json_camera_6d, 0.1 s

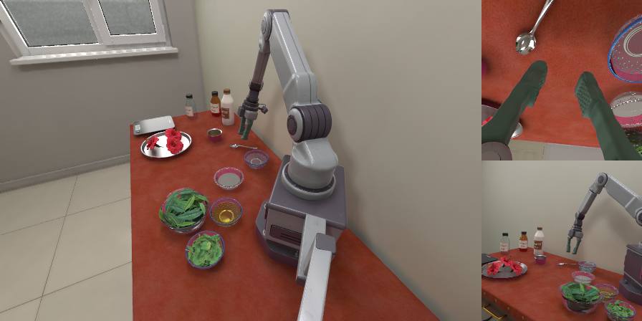R 11 -119 874, -22 81 55, 29 59 -75, 32. Camera 1318, 0 -78 -62
{"arm": {"position": [0.011, -0.119, 0.874], "rotation": [0.930, 0.009, 0.367, 0.291, 0.592, -0.752], "gripper": 0.032}}

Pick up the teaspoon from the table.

{"arm": {"position": [0.025, -0.120, 0.911], "rotation": [0.971, 0.154, 0.185, 0.051, 0.618, -0.785], "gripper": 0.032}}
